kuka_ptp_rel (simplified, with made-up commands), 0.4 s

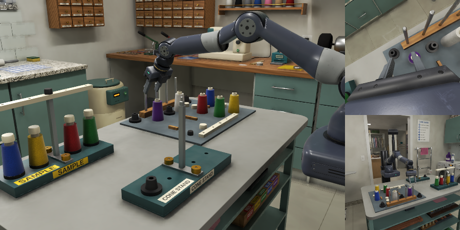R joints -3 71 28 -12 48 21, 843 6 954, 54 -13 -83, -22 -97 0, 49. Torso joints 522. Base. Camera -34 1047 1274, 56 -77 -31, -81 -59 -1

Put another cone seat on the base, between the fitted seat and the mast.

PTP_REL {A1 7.75, A2 4.50, A3 -4.54, A4 3.44, A5 -0.66, A6 -6.14}
